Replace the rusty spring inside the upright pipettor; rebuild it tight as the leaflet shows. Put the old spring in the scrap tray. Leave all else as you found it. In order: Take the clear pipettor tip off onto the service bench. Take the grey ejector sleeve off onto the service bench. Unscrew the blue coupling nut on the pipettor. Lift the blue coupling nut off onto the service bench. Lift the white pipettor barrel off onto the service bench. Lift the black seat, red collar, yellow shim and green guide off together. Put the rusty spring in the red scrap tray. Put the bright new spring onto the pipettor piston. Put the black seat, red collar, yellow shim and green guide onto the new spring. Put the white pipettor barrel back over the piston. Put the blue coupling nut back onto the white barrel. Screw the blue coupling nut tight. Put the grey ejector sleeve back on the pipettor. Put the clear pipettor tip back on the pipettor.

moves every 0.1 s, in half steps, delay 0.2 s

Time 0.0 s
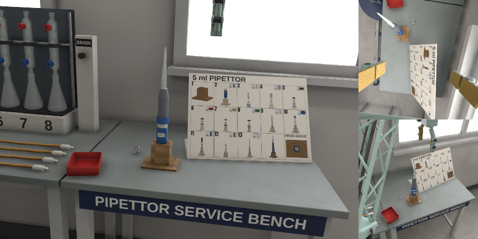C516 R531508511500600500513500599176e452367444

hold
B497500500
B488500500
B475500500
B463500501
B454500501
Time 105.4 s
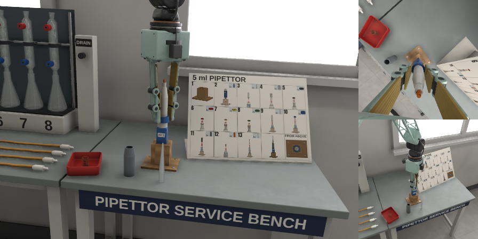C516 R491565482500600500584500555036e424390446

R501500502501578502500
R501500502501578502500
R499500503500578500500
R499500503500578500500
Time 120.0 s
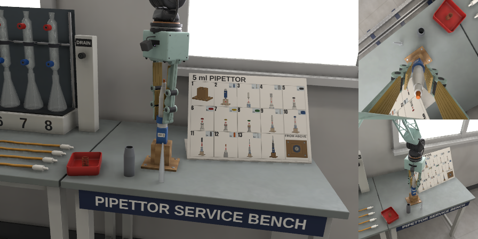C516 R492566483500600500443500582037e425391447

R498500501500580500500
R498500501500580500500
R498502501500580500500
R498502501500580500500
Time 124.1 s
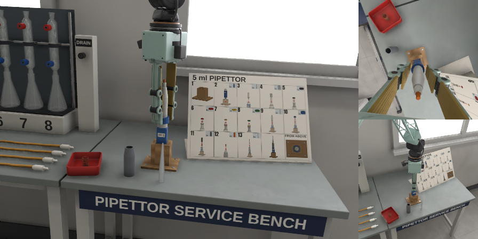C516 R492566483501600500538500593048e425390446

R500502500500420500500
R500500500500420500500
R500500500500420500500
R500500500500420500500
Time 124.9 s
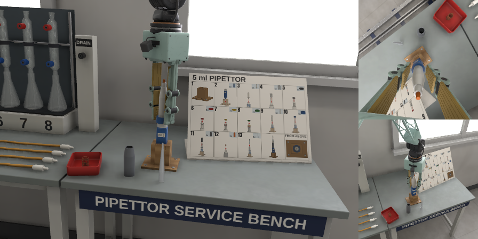C516 R491566483500600500425500566048e425391447

R500500500500420500500
R500500500500420500500
R500500500500420500500
R500500500500420500500
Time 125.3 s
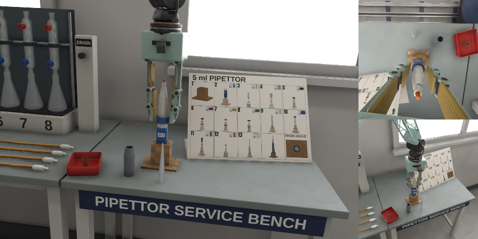C516 R491566483500600500402500517048e425391447

R500500500500420500500
R500500500500440500500
R500500500500472500500
hold
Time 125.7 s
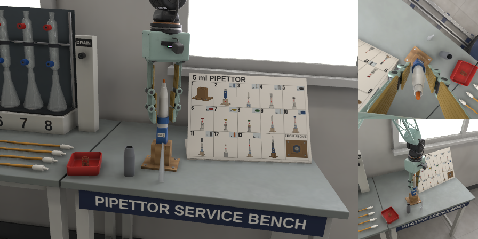C516 R491566483500600500410500457048e425391446

hold
R500500500500502500479
hold
R500500500500500500500
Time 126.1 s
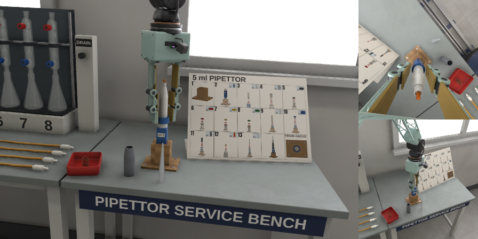C516 R491566483500600500416500446048e425391446

hold
hold
hold
R500500500500518500500
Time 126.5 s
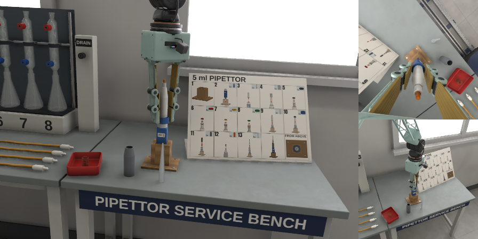C516 R491566483500600500416500446037e425391446

R500500500500552500500
R500500500500574500500
R500500500500580500500
R500500500500580500500
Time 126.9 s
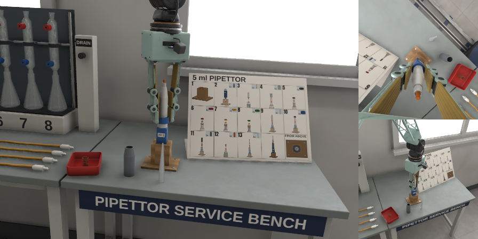C516 R491566483500600500405500470036e425391446

R500500500500580500500
R500500500500580500500
R500500500500580500500
R500500500500580500500
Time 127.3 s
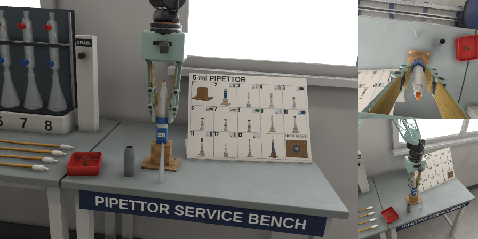C516 R491566483500600500405500531036e425391446

R500500500500580500500
R500500500500580500500
R500500500500580500500
R498500501500580500500
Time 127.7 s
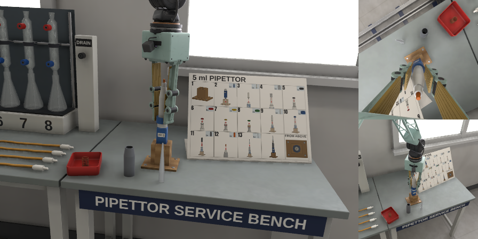C516 R492566483500600500434500576036e425391447

R498500501500580500500
R500500500500580500500
R500500500500580500500
R498500501500580500500
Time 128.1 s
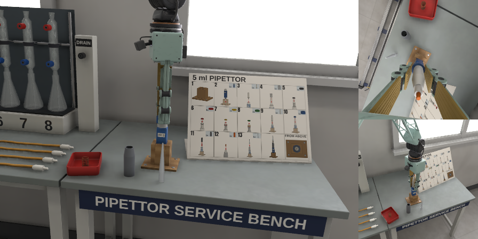C516 R492566483500600500498500600036e425391447

R498500501500580500500
R499500503500580500500
R499500503500580500500
R501500502500580500500
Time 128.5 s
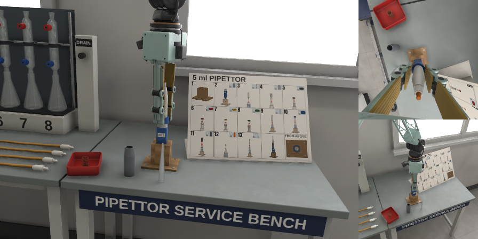C516 R492566482500600500550500586036e425391447

R501500502502578499500
R499500503502580499500
R499500503500580500500
R501500502500580500500
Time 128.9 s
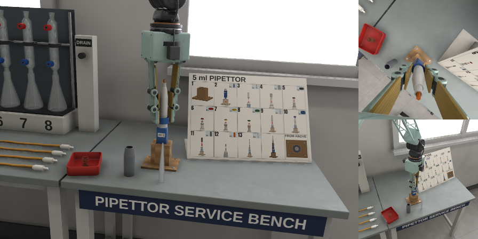C516 R491566482500600500591500541036e425391447

R501500502502580499500
R501500502502580499500
R501500502502580499500
R501500502502576499500
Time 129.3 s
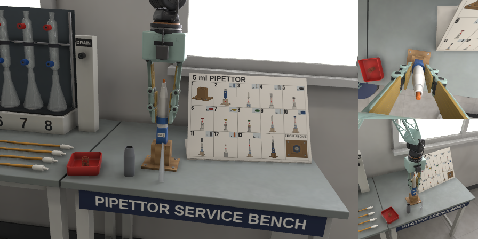C516 R491566482500600500598500481036e425391447

R501500502500550500500
R500500500500520500500
hold
hold
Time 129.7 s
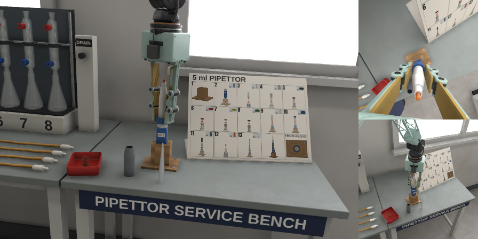C516 R492566483500600500577500436037e425391447

R498500501500502500521
hold
hold
R500500500
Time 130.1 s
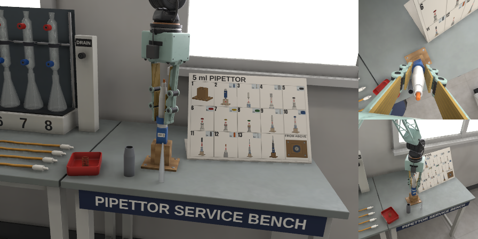C516 R491566483500600500576500434036e425391447

hold
hold
R494498492500496500500
R481492476500488500500
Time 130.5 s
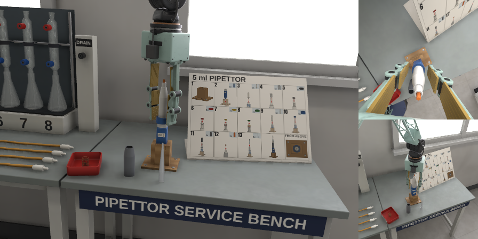C516 R491566483500600500575500434058e425391447

R466488456500480500500
R452488440500472500500
R444492431500466500496
R437500429498466501500
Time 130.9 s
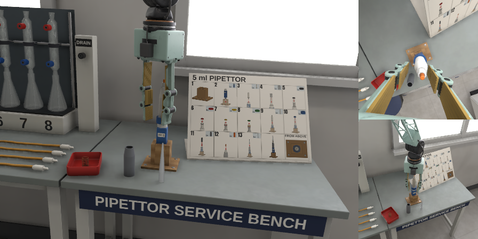C516 R486565476501600500582500443058e423387444

R442514442499468503500
R453534462497470503500
R471544482497474503500
R486544502497480503500
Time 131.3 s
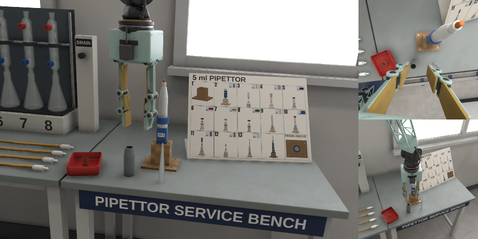C516 R473566462502600501594499466054e418379436

R495532509499488503500
hold
R501502502
R500498500500500500500
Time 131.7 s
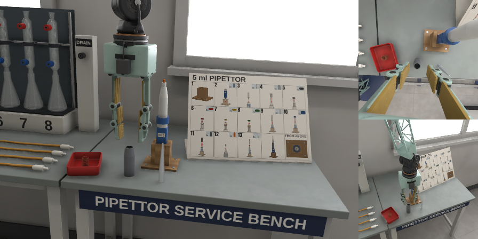C516 R470574462500600500598500478054e422384439

hold
R500508500
R498526501
R497548499
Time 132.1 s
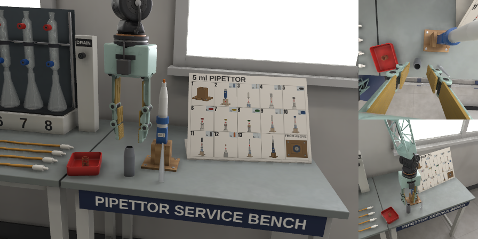C516 R470574462500600500598500478054e422384439

R496566500
R496570502
R498560501
R499544498
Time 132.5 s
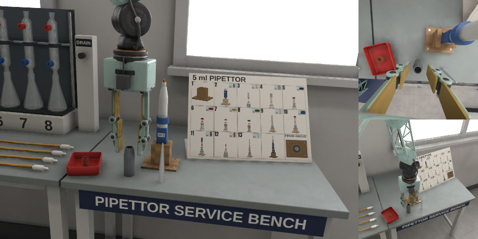C516 R469586462500600500598500478054e427391442

R500528500
R500516500
R500506500
hold
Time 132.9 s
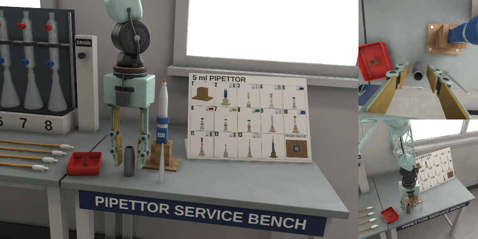C516 R469595462500600500598500478054e433399444

hold
R500498500500500500467
hold
R500500500
hold
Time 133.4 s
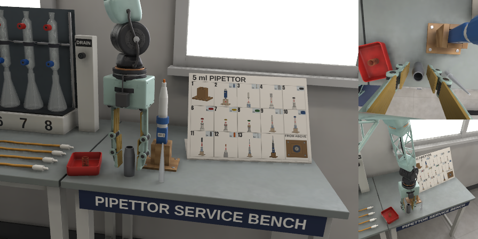C516 R469595462500600500598500478054e433399445

hold
hold
hold
hold
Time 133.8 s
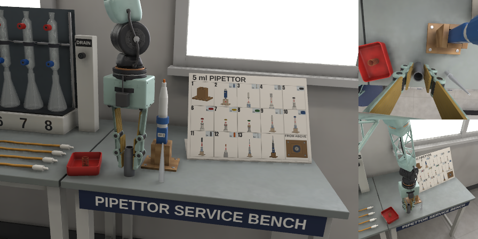C516 R469595462500600500598500478031e433399445

R500474500500496500500
R500446500500492500500
R500418500498488501500
R503406503498486501500
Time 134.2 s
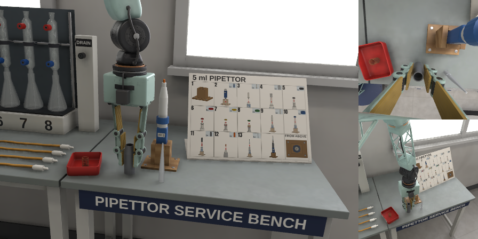C516 R469591462500600501598500480030e432398444

R503396503499484503500
R504396505499484503500
R508398508499484503500
R510398509498482501500
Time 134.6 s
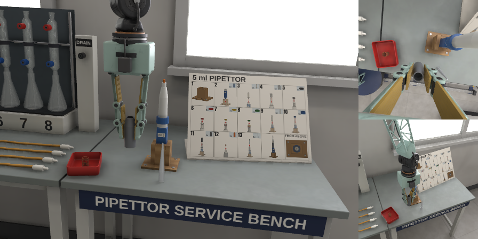C516 R470567463501600500600499493030e418379437

R511398510500482500500
R515398515501484502500
R521400519499484503500
R526404526499484503500
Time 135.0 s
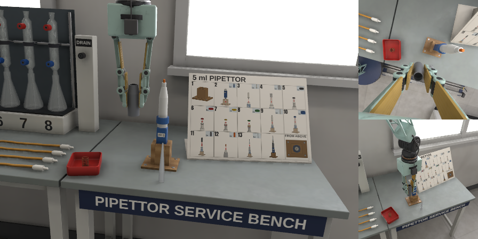C516 R472547465501600500600499505030e409370433

R537410534500482500500
R545424544500482500500
R559454555500484500500
R563484560500486500500
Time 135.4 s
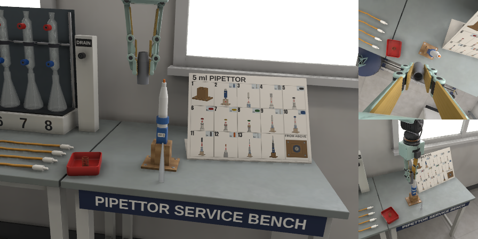C516 R478527471500600500598500518030e400363430

R554510549502488499500
R536520532501492497500
R518516516503496497500
R506506508
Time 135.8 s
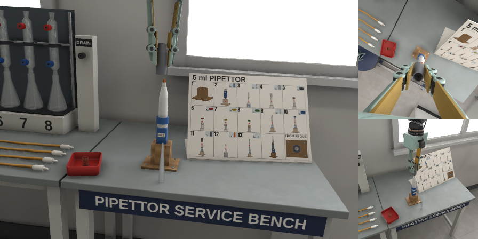C516 R491524482499600499596502528030e407371437

hold
hold
R500516500
R500532500
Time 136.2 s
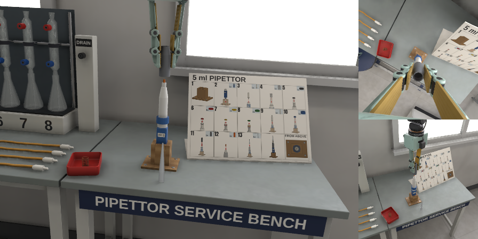C516 R491525483500600500596500528030e408371437

R500546500
R500552500
R500560500
R500568500
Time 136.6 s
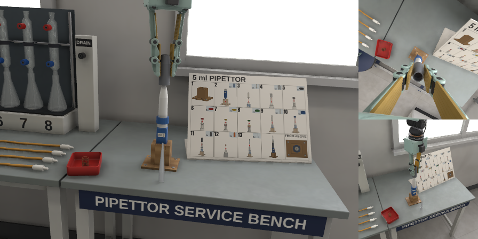C516 R491534483500600500596500528030e411375439

R500568500
R500564500
R500554500
R498542501
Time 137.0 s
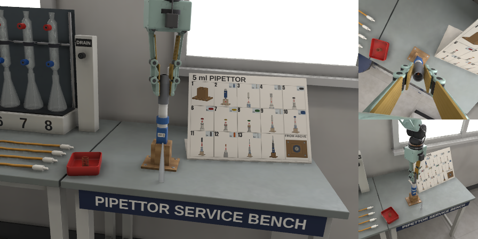C516 R492547483499600500596501528030e416380442

R498530501
R500522500
R500518500
R500522500
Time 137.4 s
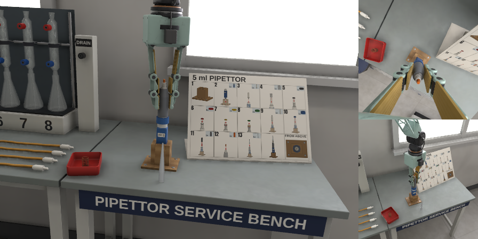C516 R491556483500600500596500528030e420385444

R500524500
hold
hold
R500512500
R500504500500500500523
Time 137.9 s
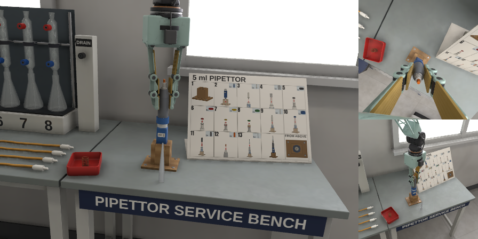C516 R491556483500600500596500528030e421385444

R500502500
hold
hold
hold
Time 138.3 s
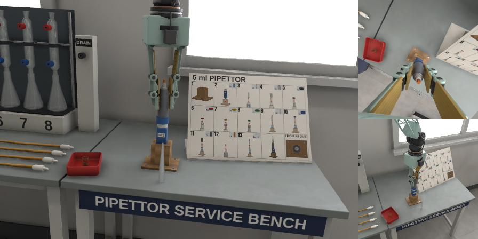C516 R491556483500600500596500528036e420385444

R500498500
R500498496500498500500
R507500475500492500500
R515502450500484500500
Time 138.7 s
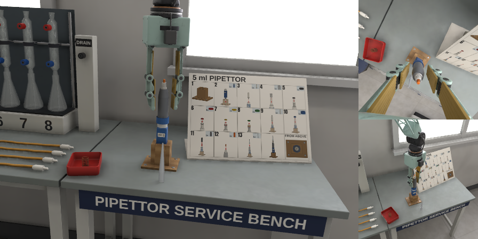C516 R491556483500600500596500528054e420385444

R519508424500476500500
R519514409500470500488
R514528407500468500500
R504538420498470501500
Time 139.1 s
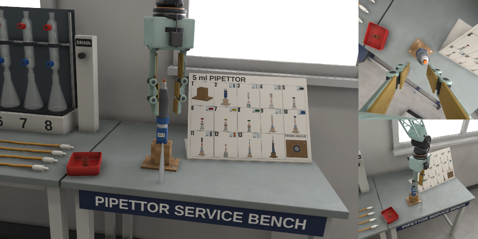C516 R494557470500600500591500542054e423384438

R493542449498478501500
R486538478497484499500
R489524496
hold
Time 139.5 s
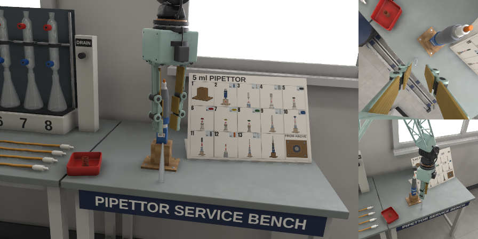C516 R495565455500600501581500559042e428386429

R500498500
hold
R500504500
R499522498
